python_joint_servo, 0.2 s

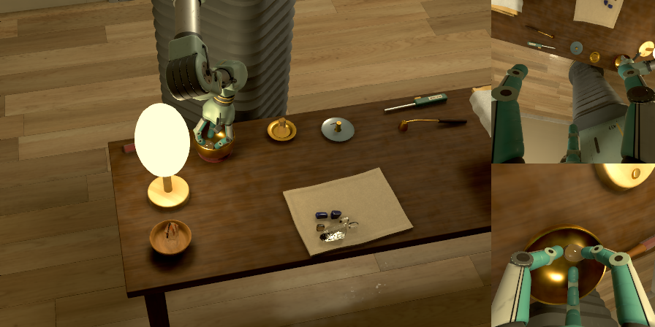R joints 69 55 -139 131 -164 83 73, 183 -345 752, -14 -24 -96, -99 1 14, 34, tips 0 -26 146, 20 11 145, -23 13 146. L joints 130 4 -97 71 -94 124 -66, 452 -28 1319, 0 0 -100, 0 -100 0, 142, tips 0 82 147, 71 -41 147, -71 -41 147. Torso joints 430. Camera 993 -1454 2244, -34 55 -76, 84 54 1
right.servo_j([1.203, 0.959, -2.419, 2.283, -2.870, 1.444, 1.271])
right.gripper.move(0.034)
right.move_thumb(0.000, -0.026, 0.146)
right.move_index(0.020, 0.011, 0.145)
right.move_middle(-0.023, 0.013, 0.146)
left.servo_j([2.275, 0.077, -1.690, 1.234, -1.646, 2.172, -1.152])
left.gripper.move(0.142)
left.move_thumb(0.000, 0.082, 0.147)
left.move_index(0.071, -0.041, 0.147)
left.move_middle(-0.071, -0.041, 0.147)
torso.move(0.430)

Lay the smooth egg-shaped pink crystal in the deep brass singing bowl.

right.servo_j([1.251, 1.006, -2.389, 2.356, -2.852, 1.515, 1.208])
right.gripper.move(0.036)
right.move_index(0.023, 0.013, 0.145)
right.move_middle(-0.022, 0.013, 0.146)
left.servo_j([2.276, 0.077, -1.690, 1.233, -1.646, 2.174, -1.154])
